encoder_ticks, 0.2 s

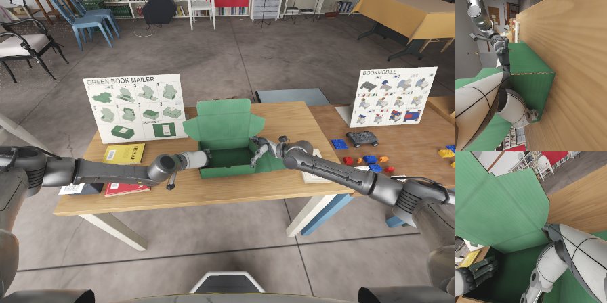R joints 36 46 -61 96 74 -15 66, 639 -81 59, -15 90 -41, 97 5 -23, 104, tips 6 -39 115, 23 139 115, 6 138 116, -12 141 111. L joints 53 51 -97 95 -41 -24 56, 635 117 30, 76 6 -65, -9 100 -2, 5, tips 17 -41 133, 25 -62 135, 6 -62 134, -11 -62 131. Torso joints 786. Base. Head 0 50. Camera 129 -2 680, 64 0 -77, -1 -100 0
2459,2574,1355,3136,2886,1873,2796,104,6,-39,115,23,139,115,6,138,116,-12,141,111,2649,2626,945,3128,1585,1778,2685,5,17,-41,133,25,-62,135,6,-62,134,-11,-62,131,786,0,0,2048,2043,2620

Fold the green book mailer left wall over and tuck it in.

2461,2572,1341,3127,2914,1900,2751,104,6,-36,117,25,137,116,6,139,116,-12,139,112,2628,2613,961,3093,1549,1793,2706,0,12,-49,130,24,-59,134,6,-56,132,-11,-59,130,785,0,0,2048,2042,2620
